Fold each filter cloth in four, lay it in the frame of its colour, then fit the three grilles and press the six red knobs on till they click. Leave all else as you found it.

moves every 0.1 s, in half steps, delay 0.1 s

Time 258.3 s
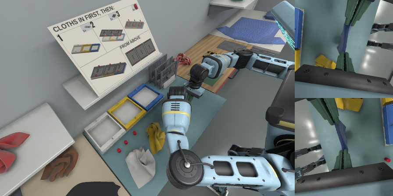C549 R547664376484597483428500570003e624619419 L531665359516597516572500431004e516611273

hold
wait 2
R503500505503502501500 L497500499501500502500
R503500505507502503500 L497500499503500505500
R501498506511500507500 L498498501508502509500
R501494506516500514500e512480511 L498494501512502516500
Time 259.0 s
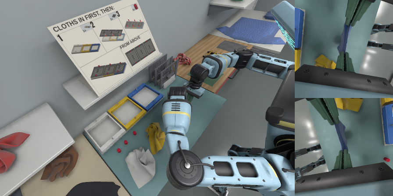C549 R547664376482597485428497569003e625618420 L531665360514597518573503431004e516611272

R501492509519502519500 L497492502517500520500
R501492509522502520500 L498492504519500523500
R501492509523502521500 L497494507522500524500
R501490509524500523500 L497492507523502526500
R503488508526500524500 L499490506523502526500
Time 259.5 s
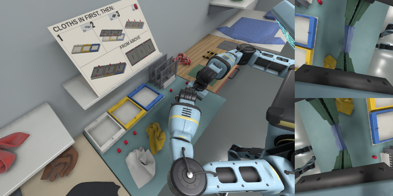C549 R546662377464593503431472567003e628613422 L531663361496593536569528434003e516611265

R503488508526502524500 L499488506522500524500
R503488508524502523500 L498488504522500524500
R500488507521500522500 L499490506522502524500
R500490507520500521500 L499490506519500523500e501502487
R501492506517502515500 L499492503515500517500
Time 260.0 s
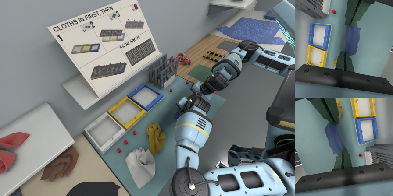C549 R546659378447582520439446558003e629610423 L531660362478582552561553441003e517612261

R502492503512502511500e497488495 L499492503510500513500
Re498490497 L498496501507500507500
R501500502504500502500
hold
R501500502
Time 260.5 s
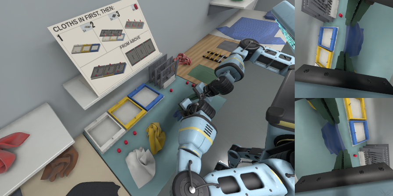C549 R546657379440575528445436553003e628608423 L531658363471575560555564447003e517613259

hold
hold
B503502500
B513506500
B526512500
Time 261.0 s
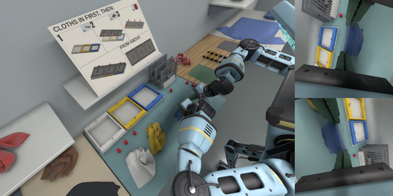C549 R546657379440575528445435553003e628608423 L531658363471575560555564447003e516613259

B538518501
B547522501
B553525501
B553525501
B549523501
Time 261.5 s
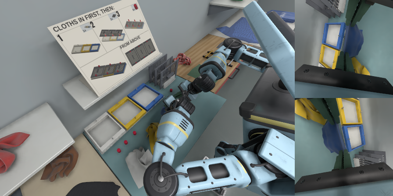C549 R524657386440575528445436553003e606608430 L509658370471575560555564447003e494613266

B541520500
B531515500
L502498496499500503500 B517508500
L505496497
hold
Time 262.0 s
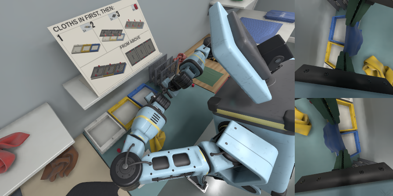C549 R501658394440575528444436553003e584608437 L486659377471575560556564447003e473613273

hold
hold
hold
hold
hold
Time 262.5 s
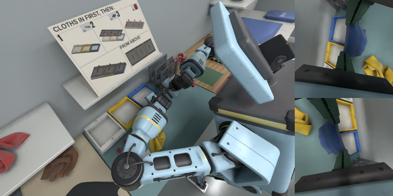C549 R503657393440575528445436553003e585608437 L487658377471575560555564447003e474613273

hold
hold
L500500500500500500500
R500500500 L500500500
hold
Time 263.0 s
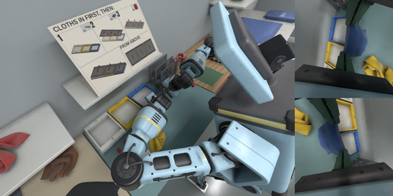C549 R503657393440575528445436553003e585608437 L488658377471575560555564447003e474613273

hold
hold
hold
hold
hold
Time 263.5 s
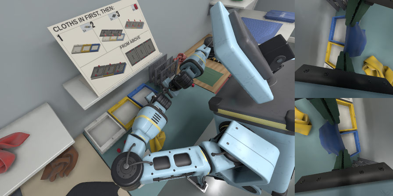C549 R503657393440575528445436553003e585608437 L488658377471575560555564447003e474613273

hold
hold
hold
hold
hold
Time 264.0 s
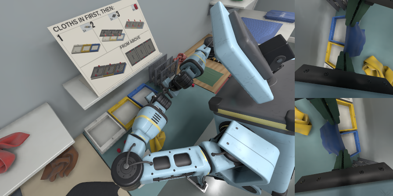C549 R503657393440575528445436553003e585608437 L488658377471575560555564447003e474613273

hold
hold
hold
hold
hold
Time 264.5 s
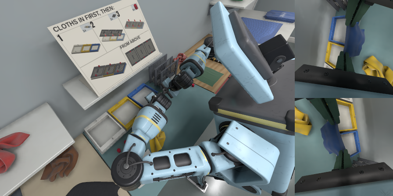C549 R503657393440575528445436553003e585608437 L488658377471575560555564447003e474613273

hold
hold
hold
hold
hold
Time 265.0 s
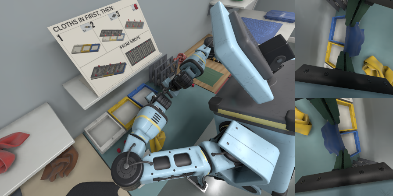C549 R503657393440575528445436553003e585608437 L488658377471575560555564447003e474613273

hold
hold
hold
hold
hold
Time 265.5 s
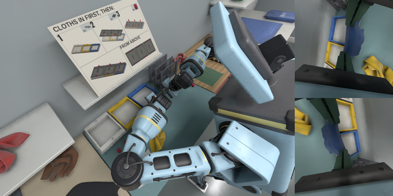C549 R503657393440575528445436553003e585608437 L488658377471575560555564447003e474613273

hold
L498500501
R499500506 L498500504
R496500512503502501500 L496500512502502499500
R492500521504504500500 L494500520504502500500
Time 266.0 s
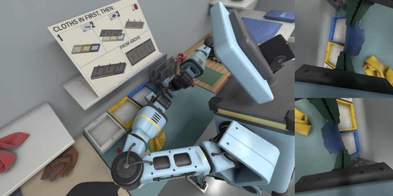C549 R502657394440574529445435553003e585608437 L487658378471575560555564447003e474613274

R490500532506504499500 L490500532506504501500
R484502543506504499500 L485502545507504500500
R483502548507506500500 L485502552506504499500
R482502551509508499500 L483502553507506500500
R482500551509508499500 L483500553509506499500
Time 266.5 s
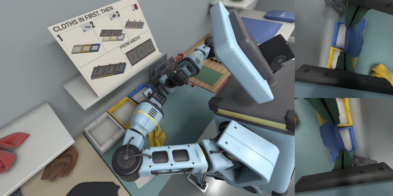C549 R499658404442573535447433552003e586608438 L484659389474572565553567448003e473614279

R481500549509506499500 L482500551509506499500
R481502549509506499500e499494498 L482502551509504499500e498502532
R480504548507506500500 L481502549507504500500
R477504543504504500500 L478504544506504501500
R475506539504502500500 L476506541504502500500
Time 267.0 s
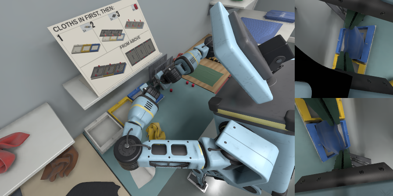C549 R493658418445571544449430550003e586608438 L479659403477567571551570450003e472616288

R473508536 L474508537
R472508534 L472508534
R472508534 L472508534
R473508533 L472508534
R472508534e493504493 L472508534e505498530
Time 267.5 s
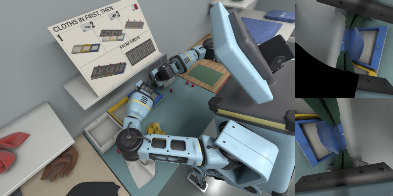C549 R485661429446571545449429549003e584612437 L471662414478566571551570451003e473618298

R472510534 L471508532
R473510533 L472508531
R474512530 L474512530
R475512528500500500500 L475512528500500500500
R479514523 L480514524
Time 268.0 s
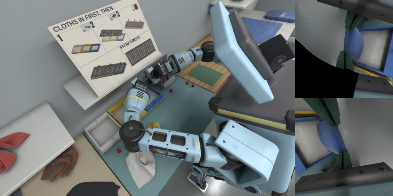C549 R478663437446571545449429549003e582614435 L464664422478566571551570451003e474618305

R485518517499500498500 L485518517499500498500
R488520515 L487520513
R489520512497500499500 L487520513499500498500
R489520512497500499500 L489520512499500498500
R489516512499500498500 L487516513
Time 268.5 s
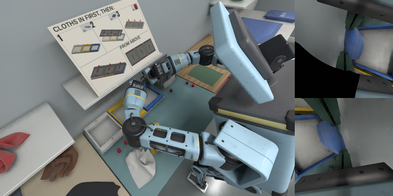C549 R474669442447573544448431551003e578619431 L459670426479568570552569450003e476621311

R487512513 L487512513
R484506512 L485506514500500500500
R485504514 L485504514e505496520
R485502514 L486502516
R485502514 L485502514
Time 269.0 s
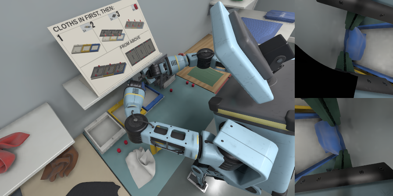C549 R470671445448573544447432551003e576621428 L456672430479568570552569449003e477622315

R489502512 L487504510
R493502507 L491502508500500500500
R496502505 L496500505
R497500502
L500500500
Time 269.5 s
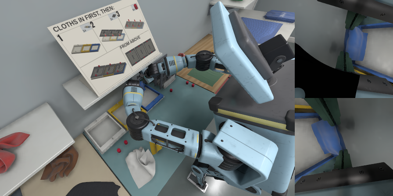C549 R468672447447573544448432551003e573622424 L453673432479568570553568449003e478623318

hold
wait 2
R502502499
R503504498 L503504498
R507506496499500498500 L506506494
R509508492 L509508492499500498500
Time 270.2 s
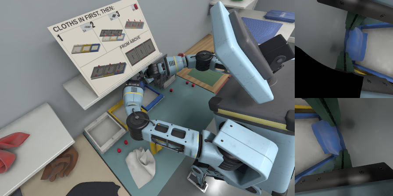C549 R468672447447573544448432551003e574622424 L454673432479568570553568449003e478623318

R513510490497500499500 L511510488
R518512487496500498500 L515512486496500498500
R518510484e510492515 L515510483
R518508484498500497500 L517508482498500497500
R518510484495500496500 L517510482497500495500
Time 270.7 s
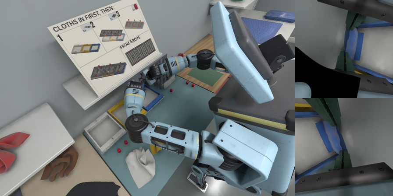C549 R472675443449575542446434552003e577622429 L458676428480570569554566448003e477623314

R517510482495500496500 L517510482495500496500
R518512484497500495500 L518512484495500496500
R518512484496500498500 L518512484495500496500
R517514482495500496500 L517512482495500496500
R515514483495500496500 L518512484497500495500
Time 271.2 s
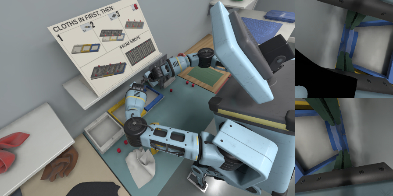C549 R477677439452578540444438554003e578622431 L462679424483573566556562446003e476624312

R515512483495500496500 L518514484497500495500
R518514484495500496500 L517514482495500496500e497496492
R518514484495500496500 L515514483495500496500
R517516485494500494500 L515516486494500494500
R515518486496500493500 L517520485494500494500
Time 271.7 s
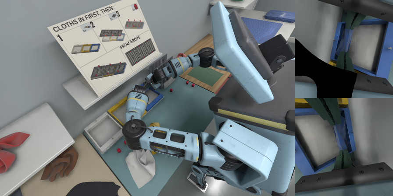C549 R482682434455582536441443557003e580623433 L467683419486577563559557443003e475624309

R515518486496500493500 L515518486495500496500
R515518486494500494500 L515516486495500496500
R515516486494500494500 L515516486496500493500
R515518486494500494500 L515518486496500493500
R514520484494500494500 L515520486494500494500
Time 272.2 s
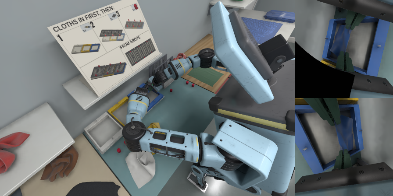C549 R486686430460586532438449560003e581625434 L471688415490580559562551441003e475626307

R514520484494500494500e500502500 L515520486494500494500
R513520487494500494500 L513520487493500493500
R513520487493500493500 L512522485493500493500
R513522487493500493500 L513522487493500493500
R511520488494500494500 L511520488494500494500
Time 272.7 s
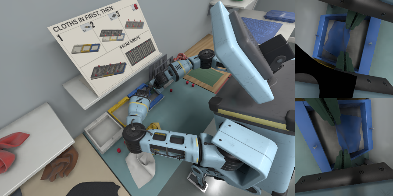C549 R490692427464590527436456562003e581627434 L475693412495583555565545438003e475627307

R513520487494500494500 L513518490494500494500
R513518490494500494500 L513518490494500494500
R509514492497500495500 L509514492495500496500
R506510494498500497500 L506510494498500497500
R502506496 L502506496
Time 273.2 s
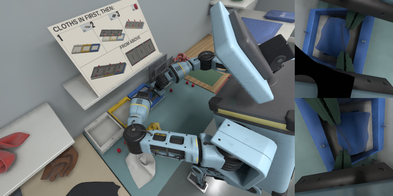C549 R493697424469592523434462564003e582629434 L478698409499586550567538436003e475629307

L501504497
hold
hold
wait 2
R500500500500500500515 L500500500500500500514
R500500500500500500505 L500498500500500500504e499492503
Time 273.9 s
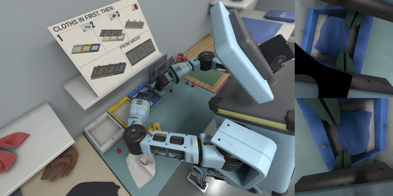C549 R493697423470593522433463564003e582630433 L478698408500586550567538436004e475629306

R500498500500500500510 L500496500498500501509
R500492500 L503494498
R502486499501500502509 L502488499
R502482499 L502482499
R502480499501500502500 L501478497503502501500
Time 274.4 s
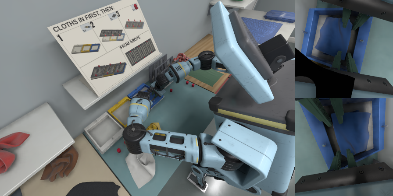C549 R493695423469592523433462564019e582629434 L478696408499587550567538436017e475628306

R503478498501500502500 L500476496504500502500
R505476497504500502504 L501476494502500503505
R505474497504500502500 L500474493500500504500
R504472500502500503509 L497474488500498504514
R503470498503500505500e505476508 L492472484501498506500
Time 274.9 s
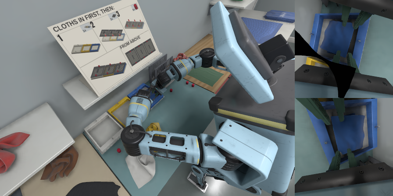C549 R494689423467591525434459563029e583625436 L478690406497586551565541436029e474625303

R504470495505500504508 L490470480501498509508
R506470494505500504500 L489468479501496509500
R507470496505500504509 L489470479501496509509
R505470497505500504500 L489472479499498510500
R505474497505500504500 L489472479499498510500e497478480
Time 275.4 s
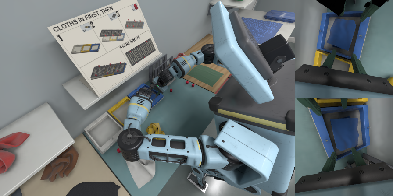C549 R496679421463588529436453561049e585619438 L475681400487585552563547438048e473619296

R505480497503500505500 L492480484500498507500
R502486496502500503500 L494488490500498504500
R500492500 L497492495
L499496498500500500503
hold
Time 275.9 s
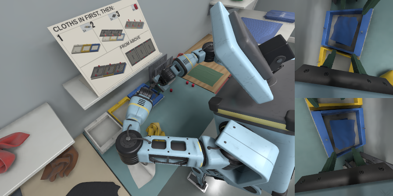C549 R496676421460587531438450560049e586617439 L474677398484584552562550440050e473617294

L500500500
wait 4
B502502500
B508509500
B516517499
B522524499
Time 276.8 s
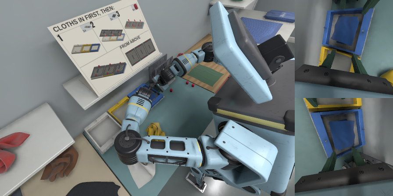C549 R494676421460586531438450560049e584617439 L472676398483584552562550439051e471617293

B525527499
R497500499 B524526499
B519521499
B511513500
hold
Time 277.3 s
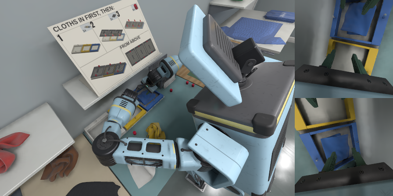C549 R475676420461587531438451561049e567617438 L453677397484584552562549439051e453617293

hold
hold
hold
hold
hold
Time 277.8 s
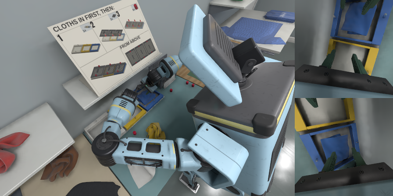C549 R476676420461587531438450561049e565617438 L453677397484584552562549439051e451617293

hold
hold
hold
hold
R503502501499500498500 L503502501499500498497
R506504501497500495500 L509504504497500495500
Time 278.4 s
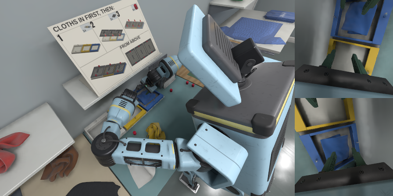C549 R476676420461587531438450561049e565617438 L453677397484584552562549439051e451617293

R511508503495500492497 L515508509495500492495
R517514504491500489500 L522514512493500488500
R521518508489502486497 L530518514490502485496
R523520507488502481500 L537520517488502481500
R525520506487500480496 L539522518487502480497
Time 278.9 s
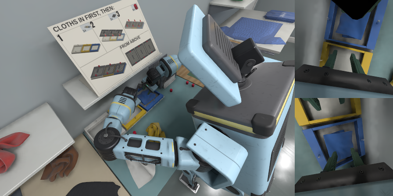C549 R481680421472593523433464565043e566619439 L460681400496589545567536435041e452618300

R526522505486500481500 L538520519487502480500
R528522506486502481497 L538520519487500480496
R528520506486502481500 L539520518489500479500
R526520507487500480496 L538520516489502479497e511512536
R526520507487500480500 L537520517487502480500
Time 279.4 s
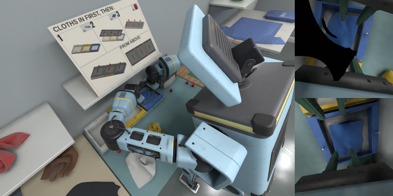C549 R488686423490599511429486568032e567623439 L471687405514593534571514432031e455622310

R525516506487500482500 L534518517488500481500
R519512504490500487500 L526512512492500486500
R513510501494500490500 L517508508494500490500
R507506500 L510504505
L504502502499500498500
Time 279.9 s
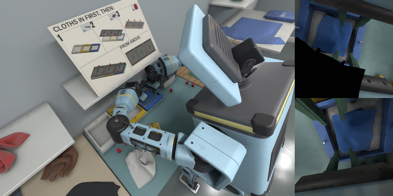C549 R492689424502600503428500569032e566625438 L477690408526593527572500431031e457625317

R501500502500502500500
hold
hold
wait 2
R499500498500502500500 L499500498
R499500498500508500500 L497498492498500501500
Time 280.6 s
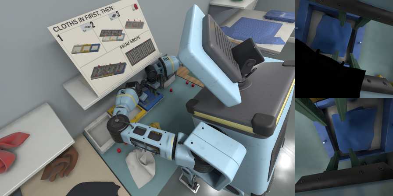C549 R493689424502600503428500570032e567625439 L477690408526593527572500431031e457626317

R501498497498514501500 L493496485
R501498497499522503500e505494504 L491494478497502502500
R501498497499530503500 L489492471494502506500
R502496496499534503500 L488490470494500506500
R502498496498536504500 L489492467494500506500
